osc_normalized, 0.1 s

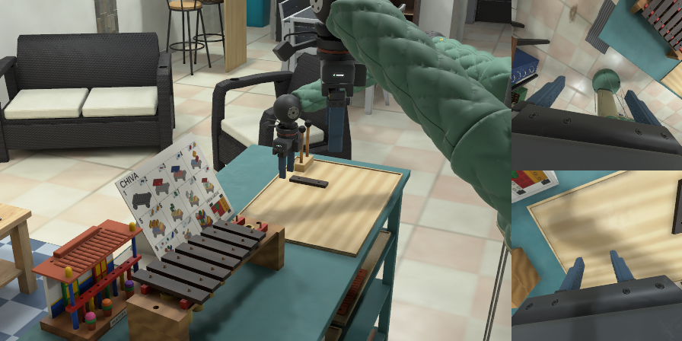R 680 -581 160, 0 0 -100, -40 -92 0, 48. L 589 316 636, 0 0 -100, 0 -100 0, 110. Base. Camera 644 1303 1003, 6 -91 -41, -100 -7 0

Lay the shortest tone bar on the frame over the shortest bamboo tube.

[-0.041, -0.136, -0.042, 0.007, 0.000, 0.015, 0.13, 0.000, 0.000, 0.000, 0.000, 0.000, 0.000, -1.00, 0.000, 0.000, 0.000]
